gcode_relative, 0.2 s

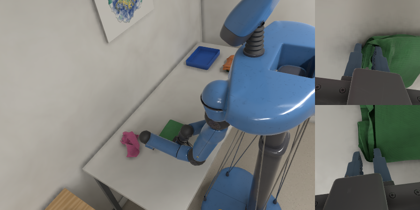R 396 135 829, 38 13 -92, 1 -99 -13, 23. L 535 144 827, 11 -44 -89, 1 -90 44, 22. Base. Camera -172 848 2086, 49 -55 -68, -83 -54 -16

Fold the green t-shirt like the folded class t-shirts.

T1 G91 G1 X0.4 Y9.5 Z11.2 A0.7 B0.3 C0.0 S22.9
T2 G91 G1 X-1.0 Y9.7 Z10.4 A-0.6 B0.1 C0.0 S22.1
